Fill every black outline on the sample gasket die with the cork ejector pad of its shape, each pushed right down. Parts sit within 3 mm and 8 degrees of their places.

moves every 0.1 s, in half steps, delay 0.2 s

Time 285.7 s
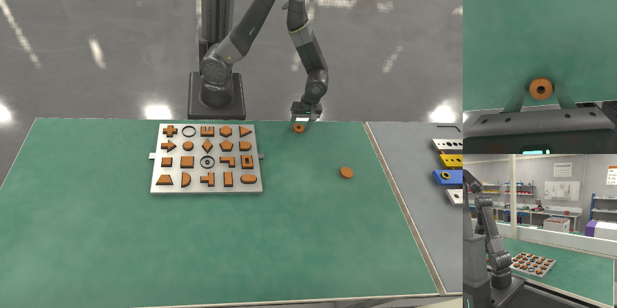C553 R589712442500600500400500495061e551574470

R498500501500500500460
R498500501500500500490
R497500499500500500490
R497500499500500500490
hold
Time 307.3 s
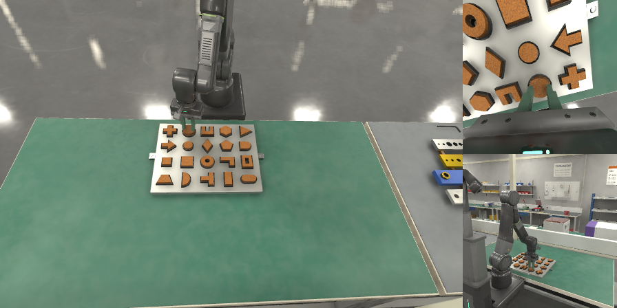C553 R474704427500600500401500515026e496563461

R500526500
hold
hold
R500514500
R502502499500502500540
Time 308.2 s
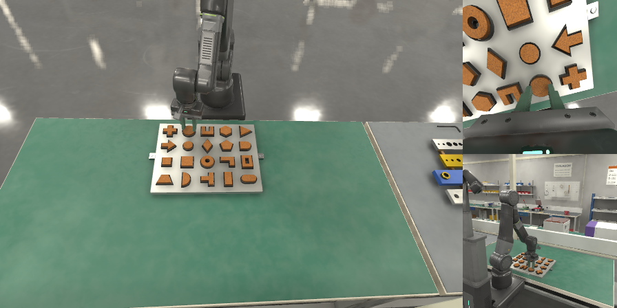C553 R475702427500600500401500516043e497563463

R559408484500500500538
R563410480
R567410478
R567410478
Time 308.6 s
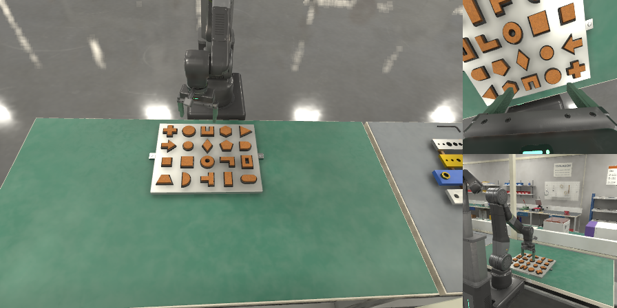C553 R486683424499600500401499516110e500560487

R563414480
R558420482
R548434485
R536450488
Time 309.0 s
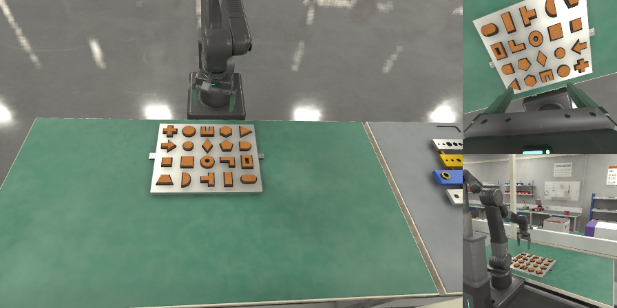C553 R500664420499600500401499516110e497561500

R523470492
R513484494
R505494498
hold
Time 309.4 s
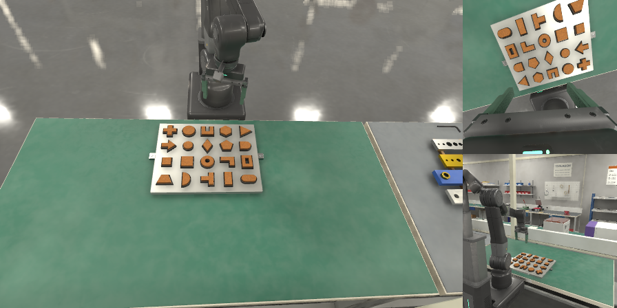C553 R507655418500600500401500516110e494562502

hold
hold
hold
hold
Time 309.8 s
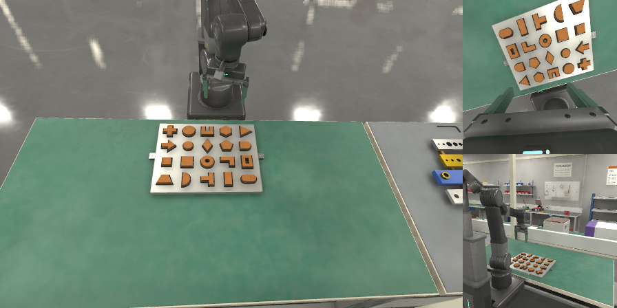C553 R507654417500600500401500516110e494562502

hold
hold
hold
hold
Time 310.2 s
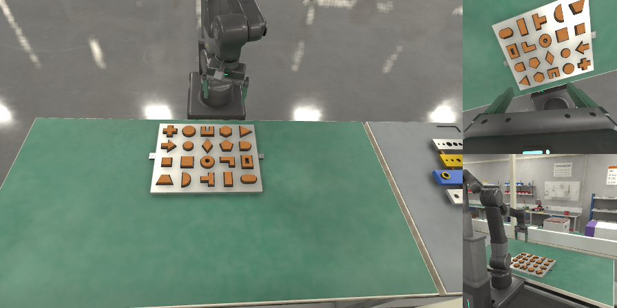C553 R507654417500600500401500516110e494562502

done
